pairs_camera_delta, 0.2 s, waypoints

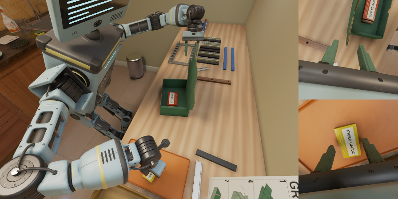R 9 293 593, 7 65 76, 82 40 -42, 62. L 243 -266 823, 0 92 40, -99 -7 15, 44. Base. Camera 677, -7 -66 -75

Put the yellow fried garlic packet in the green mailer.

R: position x=+1 y=+9 z=+10 rotation rx=+0.3 ry=+0.1 rz=+0.2 grip=-1 | L: position x=+0 y=+0 z=+0 | base forward=-1 left=+0 turn_left=+0.0
